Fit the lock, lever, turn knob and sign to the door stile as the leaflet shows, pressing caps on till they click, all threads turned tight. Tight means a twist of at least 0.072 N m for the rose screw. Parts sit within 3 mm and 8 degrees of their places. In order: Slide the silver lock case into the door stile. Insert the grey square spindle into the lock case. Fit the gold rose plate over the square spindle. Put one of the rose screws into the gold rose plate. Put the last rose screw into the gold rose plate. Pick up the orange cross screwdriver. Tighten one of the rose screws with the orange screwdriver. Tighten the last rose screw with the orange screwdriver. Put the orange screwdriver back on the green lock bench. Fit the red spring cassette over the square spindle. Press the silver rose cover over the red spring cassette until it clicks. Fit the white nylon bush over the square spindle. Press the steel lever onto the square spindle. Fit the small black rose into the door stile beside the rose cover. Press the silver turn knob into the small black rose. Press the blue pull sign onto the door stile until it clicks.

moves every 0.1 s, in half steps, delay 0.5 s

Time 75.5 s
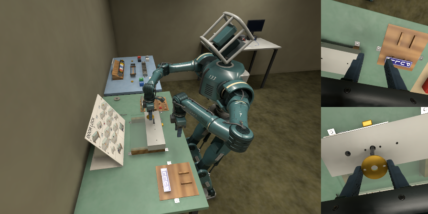C537 R481688476500600500513500401050e505633546 L523670417500600500513500401042e572620360

R510500501
R510502501
R510502501
R510500501
R510500503
R510500503
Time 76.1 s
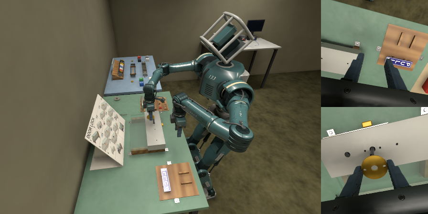C537 R481688476499600500513500401050e505634546 L523670417500600500513500401042e572620360

R510502501
R508502499
R506504501500502500500
R506506501
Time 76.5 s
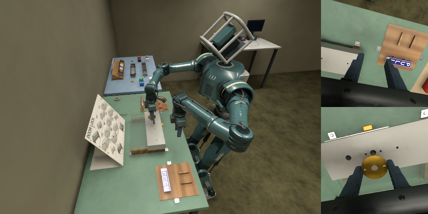C537 R484689476499600500513500401050e505634547 L523670417500600500513500401042e572620360

R504510501
R500510500
R498510500
R500510500
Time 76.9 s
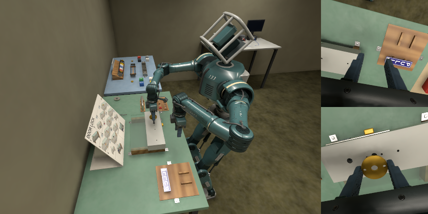C537 R485689476499600500513500401050e506634548 L523670417500600500513500401042e572620360

R500512500
R500510500
R500510498
R500512498
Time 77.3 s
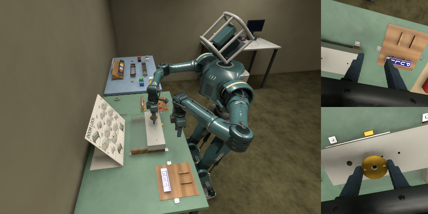C537 R486691476499600500512500401050e506635548 L523670417500600500513500401042e572620360

R500512500
R500510500
R500510500
R500512500
